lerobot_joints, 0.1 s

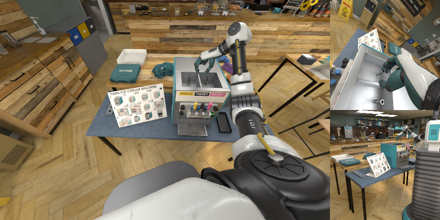R joints 51 44 77 72 -104 -45, 534 -432 1174, 7 6 -100, 63 77 9, 26, tips 15 26 124, 24 68 125, 6 68 125, -10 40 66, -22 39 59. Torso joints 448. Base. Head -20 52. Camera 64 -31 1544, 58 -21 -79, -34 -94 0
{"j1.pos": 50.5, "j2.pos": 43.7, "j3.pos": 77.4, "j4.pos": 72.4, "j5.pos": -103.9, "j6.pos": -44.6, "grip.pos": 27, "thumb_x.pos": 15.2, "thumb_y.pos": 26.3, "thumb_z.pos": 124.1, "index_x.pos": 24.2, "index_y.pos": 67.6, "index_z.pos": 125.3, "middle_x.pos": 6.2, "middle_y.pos": 67.6, "middle_z.pos": 124.9, "ring_x.pos": -9.9, "ring_y.pos": 40.1, "ring_z.pos": 65.8, "little_x.pos": -21.6, "little_y.pos": 38.8, "little_z.pos": 59.5, "t1.pos": 448.1, "forward.pos": 0.0, "left.pos": 0.0, "turn_left.pos": 0.0, "pan.pos": -20.0, "tilt.pos": 51.7}

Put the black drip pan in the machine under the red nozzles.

{"j1.pos": 50.5, "j2.pos": 43.9, "j3.pos": 77.3, "j4.pos": 72.6, "j5.pos": -103.9, "j6.pos": -44.7, "grip.pos": 27, "thumb_x.pos": 14.9, "thumb_y.pos": 25.9, "thumb_z.pos": 123.9, "index_x.pos": 24.2, "index_y.pos": 67.6, "index_z.pos": 125.3, "middle_x.pos": 6.1, "middle_y.pos": 67.5, "middle_z.pos": 124.9, "ring_x.pos": -9.9, "ring_y.pos": 40.9, "ring_z.pos": 65.9, "little_x.pos": -20.8, "little_y.pos": 39.5, "little_z.pos": 59.7, "t1.pos": 448.1, "forward.pos": -1.6, "left.pos": -3.2, "turn_left.pos": 0.0, "pan.pos": -20.0, "tilt.pos": 51.7}
